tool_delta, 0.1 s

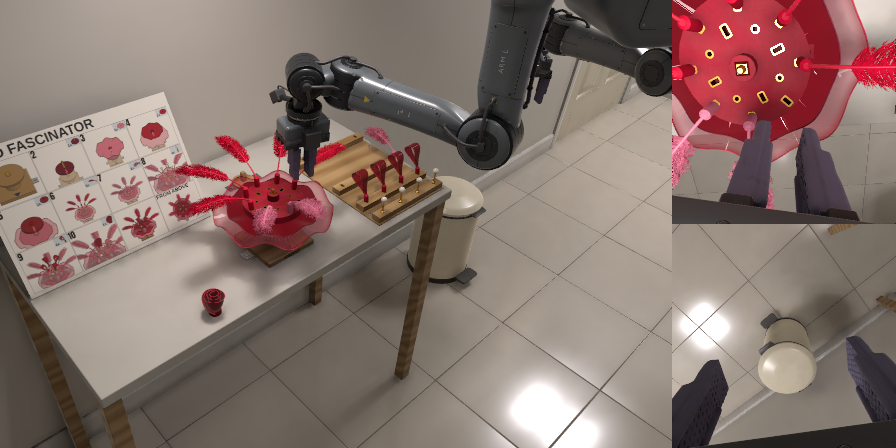R 544 741 1474, 0 100 0, -97 0 -23, 94. L -33 698 1021, -1 100 1, 88 1 47, 22. Base. Camera 1703, 3 63 77, 100 -5 0

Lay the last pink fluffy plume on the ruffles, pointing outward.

R500500500 L525547493499498542495 B500500500
